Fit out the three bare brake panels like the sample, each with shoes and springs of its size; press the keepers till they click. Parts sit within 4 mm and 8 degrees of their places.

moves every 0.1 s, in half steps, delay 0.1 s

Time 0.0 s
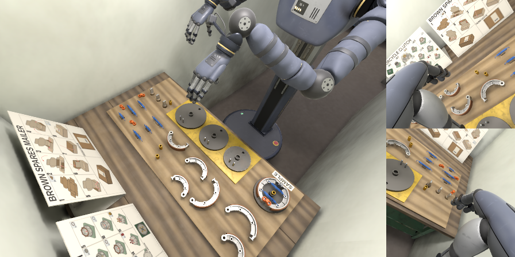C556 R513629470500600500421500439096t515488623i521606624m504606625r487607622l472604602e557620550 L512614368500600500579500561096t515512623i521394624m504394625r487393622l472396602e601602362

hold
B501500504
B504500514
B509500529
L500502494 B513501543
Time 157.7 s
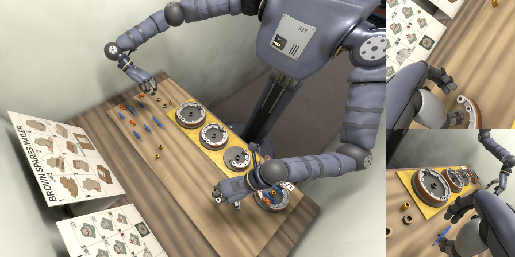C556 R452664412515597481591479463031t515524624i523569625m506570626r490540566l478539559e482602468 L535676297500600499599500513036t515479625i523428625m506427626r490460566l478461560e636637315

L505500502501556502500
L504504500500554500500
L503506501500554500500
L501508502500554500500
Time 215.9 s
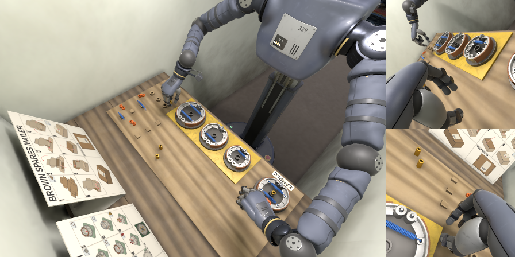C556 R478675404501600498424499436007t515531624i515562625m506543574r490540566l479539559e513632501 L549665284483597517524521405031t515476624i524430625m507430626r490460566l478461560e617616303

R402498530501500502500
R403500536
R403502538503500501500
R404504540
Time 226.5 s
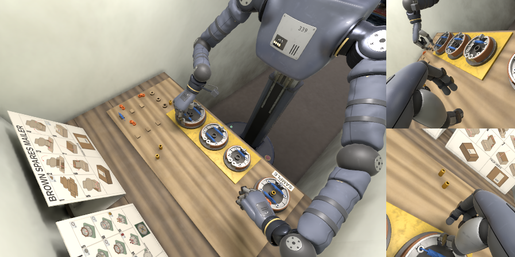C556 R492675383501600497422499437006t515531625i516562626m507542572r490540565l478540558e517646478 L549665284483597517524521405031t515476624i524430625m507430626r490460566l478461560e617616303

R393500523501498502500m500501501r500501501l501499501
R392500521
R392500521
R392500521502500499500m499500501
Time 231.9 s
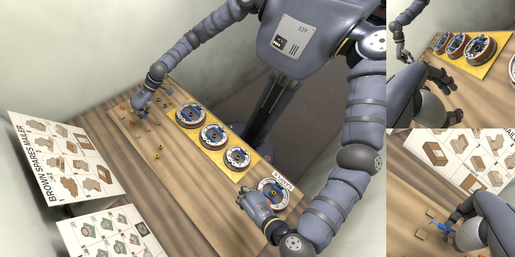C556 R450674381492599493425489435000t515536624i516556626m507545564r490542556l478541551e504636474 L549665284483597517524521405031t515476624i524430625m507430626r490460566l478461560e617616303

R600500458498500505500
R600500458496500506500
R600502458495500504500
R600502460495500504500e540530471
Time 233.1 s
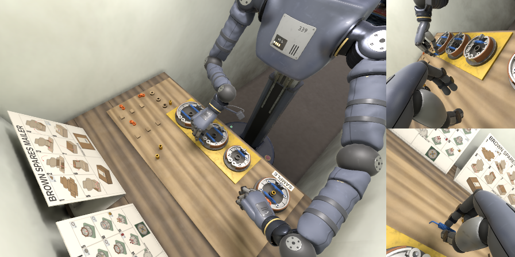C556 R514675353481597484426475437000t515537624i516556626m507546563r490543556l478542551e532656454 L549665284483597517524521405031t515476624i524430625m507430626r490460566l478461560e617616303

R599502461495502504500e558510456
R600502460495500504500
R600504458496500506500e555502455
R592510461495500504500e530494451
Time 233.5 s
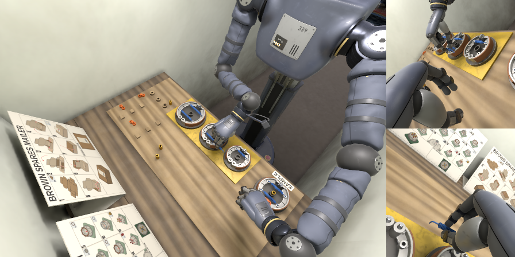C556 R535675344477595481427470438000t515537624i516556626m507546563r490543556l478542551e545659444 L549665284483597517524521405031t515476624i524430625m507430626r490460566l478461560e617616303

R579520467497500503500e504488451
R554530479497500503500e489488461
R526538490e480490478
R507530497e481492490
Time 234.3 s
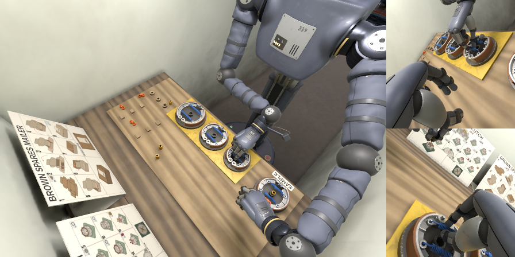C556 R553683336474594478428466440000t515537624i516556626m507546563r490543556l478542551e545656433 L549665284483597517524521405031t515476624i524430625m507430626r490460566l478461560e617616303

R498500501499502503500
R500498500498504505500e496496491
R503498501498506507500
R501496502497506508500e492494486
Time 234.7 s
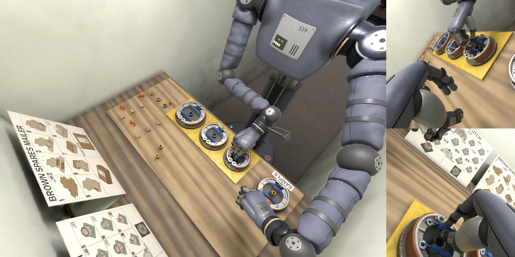C556 R553683336471593478428464441000t515537624i516556626m507546563r490543556l478542551e545656432 L549665284483597517524521405031t515476624i524430625m507430626r490460566l478461560e617616303

R501498502498504505500
R497500499499502503500e487492488
R499504498e484492487
R497506499e485492489
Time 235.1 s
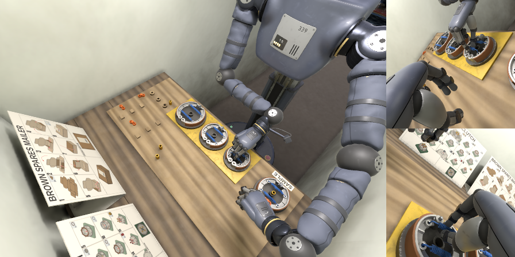C556 R553683336467592478428460444000t515537624i516556626m507546563r490543556l478542551e544654430 L549665284483597517524521405031t515476624i524430625m507430626r490460566l478461560e617616303

R497510499e486494493
R497508497e488492492
R497508499e491494493
hold
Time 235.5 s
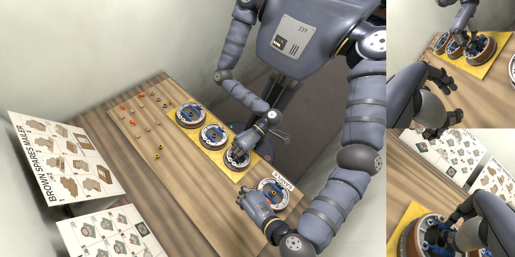C556 R552684336467592478428460444000t515537624i516556626m507546563r490543556l478542551e540653428 L549665284483597517524521405031t515476624i524430625m507430626r490460566l478461560e617616303

hold
Rt502512496
hold
Rt501506498i501493497
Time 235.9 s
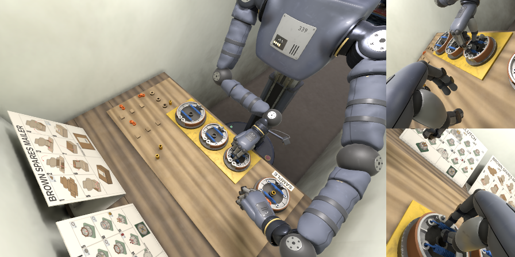C556 R552685336467592478428460444000t515537624i516557626m507546563r490543556l478542551e540652428 L549665284483597517524521405031t515476624i524430625m507430626r490460566l478461560e617616303

Rt500501500i500500501
Rt500498500i500501500
Rt500497500i500502500
Rt500495500i500503499
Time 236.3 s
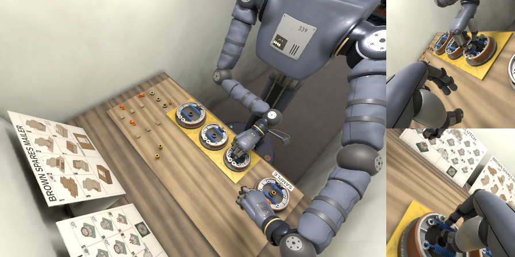C556 R552685336467592478428460444000t515537624i516559627m507545563r490543556l478542551e540652428 L549665284483597517524521405031t515476624i524430625m507430626r490460566l478461560e617616303

Rt500493501i499505499m500500502r500499502l500499501
Rt499492501i499504499m500498507r500496504l501497503
Rt499490501m500499505r500499505l500499504
Rt499489502i500500499m500499507r500499503l501498505
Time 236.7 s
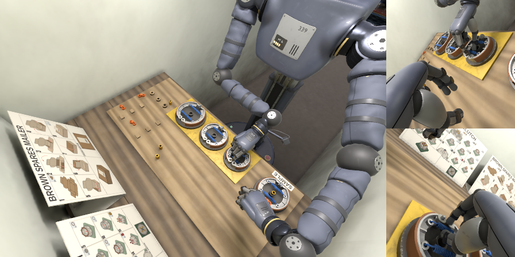C556 R552685336467592478427460444003t516536623i515564625m507544567r490541558l478540552e540652428 L549665284483597517524521405031t515476624i524430625m507430626r490460566l478461560e617616303

Rt499488502i500499500m500500505r500501505l501499506
Rt499488502m500500505l501499504
hold
R501492502t498488502r500500502l500500501e493496494
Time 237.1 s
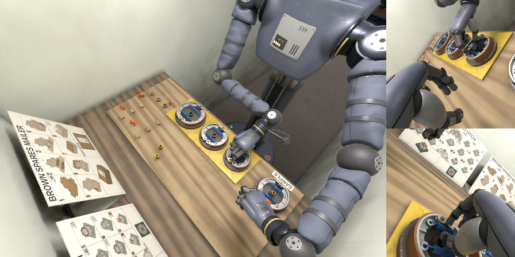C556 R552684336467592477427460444007t515532623i515563625m507544573r490541564l479539558e540652428 L549665284483597517524521405031t515476624i524430625m507430626r490460566l478461560e617616303

R500470500t499498501l500500501e484490487
R482456503501494497500t500504500e465488499
R447458508504482494500t501507500r500499501e432484525
R415472514507474491500t501506499e405478548
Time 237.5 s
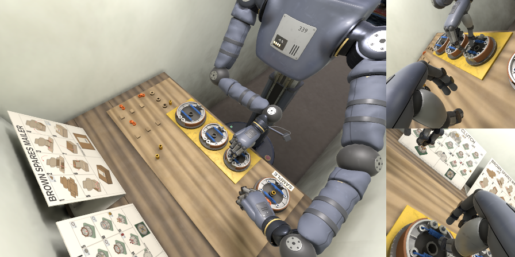C556 R549678336469592477429462441012t514526625i515563625m507544574r490541565l479539559e536651427 L549665284483597517524521405031t515476624i524430625m507430626r490460566l478461560e617617303

R395486518509470490500e395470561
R390496520511468489500e395460567
R390498520511468489500e402450567
R389498518510468492500e409442564
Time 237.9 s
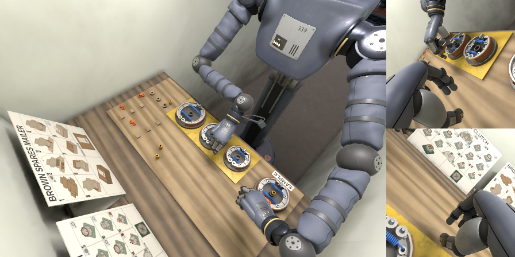C556 R528676340481596479442471424008t515531624i515563625m507544574r490540566l479539559e515644439 L549665284483597517524521405031t515476624i524430625m507430626r490460566l478461560e617617303

R389498518510468492500e418434558
R390498520512468491500
R390498520512468493500
R391500517512468493500
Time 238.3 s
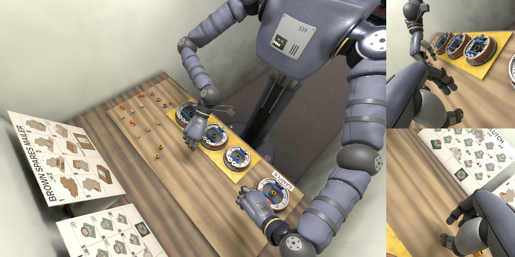C556 R504676345491598483461481410008t515531624i515563625m507544574r490540566l479539559e497631452 L549665284483597517524521405031t515476624i524430625m507430626r490460566l478461560e617616303

R393500517515470494500
R393498517513470495500
R391500519513468495500
R395502518514470497500
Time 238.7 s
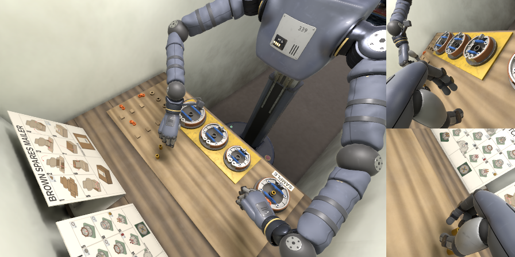C556 R481676349498600492482492402008t515531624i515563625m507544574r490540566l479539559e487615456 L549665284483597517524521405031t515476624i524430625m507430626r490460566l478461560e617616303

R409504514512472497500
R437514510508478499500
R465526505504486500500
R488526503502492499500
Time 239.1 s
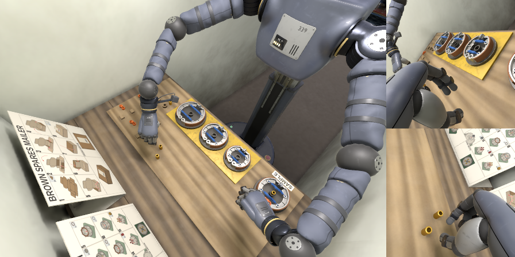C556 R463678353500600499499499400008t515531624i515563625m507544574r490540566l479539559e485609451 L549665284483597517524521405031t515476624i524430625m507430626r490460566l478461560e617616303

R499514503
hold
R500500500
hold
hold
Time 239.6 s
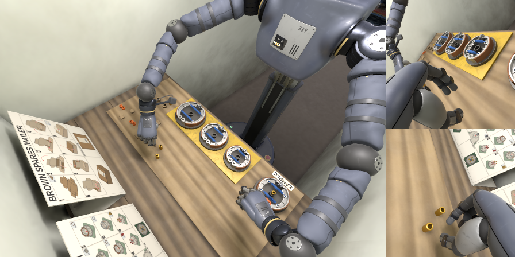C556 R463681353500600500501500400008t515531624i515563625m507544574r490540566l479539559e486611449 L549665284483597517524521405031t515476624i524430625m507430626r490460566l478461560e617616303

R513510499t500494500i500505500
R523522498501500502500
R523528499
R516526498
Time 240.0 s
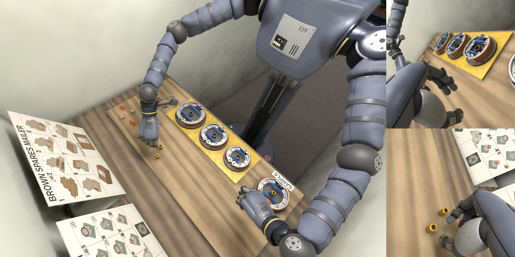C556 R465683353500600500501500400013t515527624i515566625m507544574r490540566l479539559e486612449 L549665284483597517524521405031t515476624i524430625m507430626r490460566l478461560e617616303

R511526500
R506524500
R504520500500498500500
R503514501
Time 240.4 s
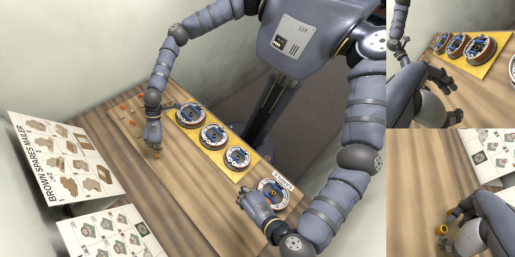C556 R467688352500600500501500400016t515525624i515568625m507544574r490540566l479539559e487615448 L549665284483597517524521405031t515476624i524430625m507430626r490460566l478461560e617616303

R500508500
hold
hold
hold
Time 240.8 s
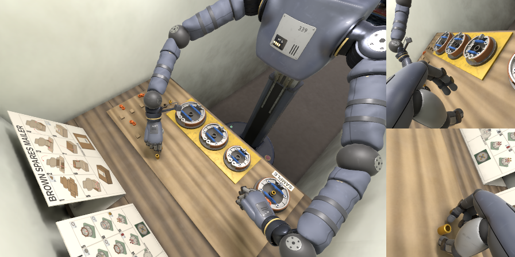C556 R468691352500600500502500400016t515525624i515568625m507544574r490540566l479539559e488616447 L549665284483597517524521405031t515476624i524430625m507430626r490460566l478461560e617616303

Rt500504500i500495500
hold
Rt500504500i500495500
Rt500504500i501494500
hold
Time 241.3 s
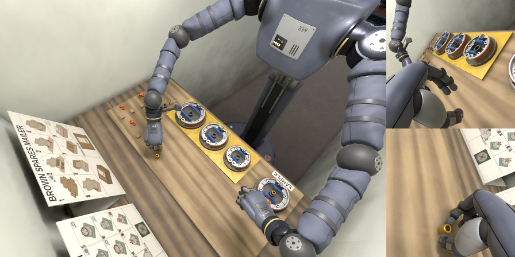C556 R468691352500600500502500400009t515529624i515563626m507544574r490540566l479539559e488616447 L549665284483597517524521405031t515476624i524430625m507430626r490460566l478461560e617616303

Rt500503500i501494500
Rt500503500i500496500
Rt500502499i500496498
Rt500508497i501491496m500500498r500500498l500501498
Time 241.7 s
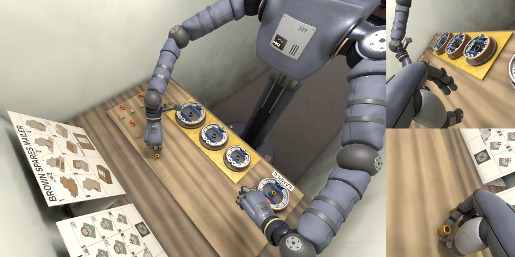C556 R468690352500600500502500400006t515531624i516559626m507544574r490540566l479539559e488616447 L549665284483597517524521405031t515476624i524430625m507430626r490460566l478461560e617616303

Rt501514495i502486494m500500497r500500497l501500497
R501490502t501515495i502486495
R501472502m500500497r500500497l501501497e488478507
R509448501t501514496m500500497r500500497l501501498
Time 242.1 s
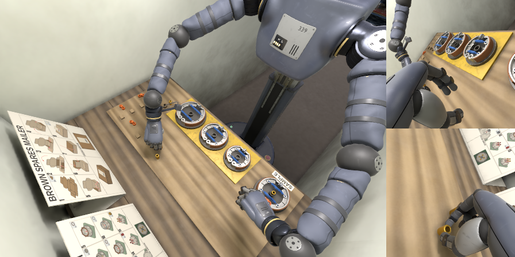C556 R468689352500600500502500400004t515532623i516558625m507544571r490540563l479539557e488615447 L549665284483597517524521405031t515476624i524430625m507430626r490460566l478461560e617616303

R523430504m500500497l500500498
R543430511m500500497r500500497l500500498
R568442519
R586462522m500500497r500501497l500501498
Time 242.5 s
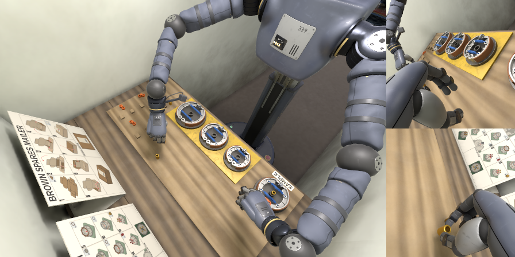C556 R474675354499600500502500400004t515532624i516558625m507544567r490540560l479540554e484608453 L549665284483597517524521405031t515476624i524430625m507430626r490460566l478461560e617617303

R596480525
R599492523m500500497l500501498
R599498523m500500497r499501498
R598500524
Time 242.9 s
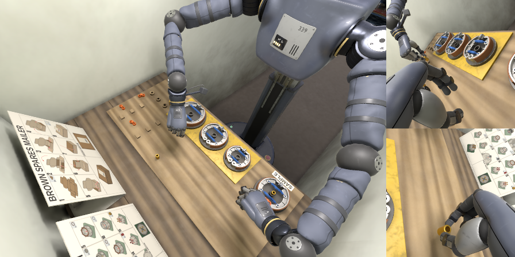C556 R495671359499600500502500400004t515532624i516558625m507544564r490541557l478541552e483607460 L549665284483597517524521405031t515476624i524430625m507430626r490460566l478461560e617617303

R598500524e507518506
R598502524m500501500r500502499l500501500e509522501
R598508526e514530497
R591518522501502497500e517536493
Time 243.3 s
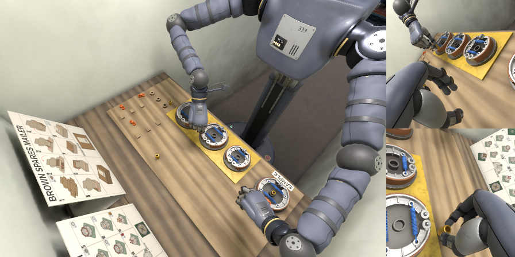C556 R516672364499600500502500400004t515532624i516558625m507545563r490542556l478542551e485611462 L549665284483597517524521405031t515476624i524430625m507430626r490460566l478461560e617617303

R576530519
R553536514
R526538507
R509530501
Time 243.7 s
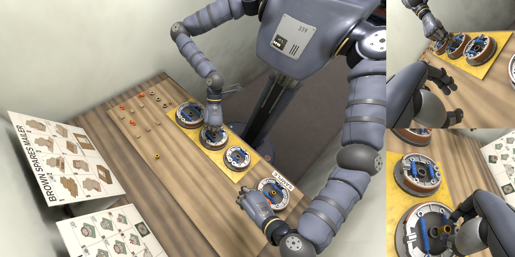C556 R530678367500600500501500400004t515532624i516558625m507545563r490543556l478542551e489619461 L549665284483597517524521405031t515476624i524430625m507430626r490460566l478461560e617617303

hold
R498502501
hold
hold
R499500498498498501500
